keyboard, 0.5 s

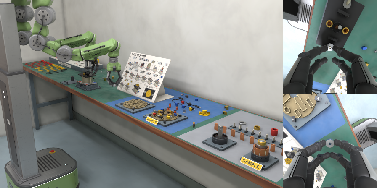R -185 531 1894, -1 100 -1, -99 -1 -15, 17, tips 18 -16 147, 18 16 146, -18 6 143, -18 -6 143. L -372 509 2143, -1 100 0, 52 0 85, 11, tips 19 14 147, 18 -13 146, -18 -14 147, -18 14 147. Base. Camera 641, 0 30 95, 100 2 0

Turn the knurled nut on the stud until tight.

R> x15 L> a17 s7 e62 z4 thumb -1 0 0 index 0 -2 1
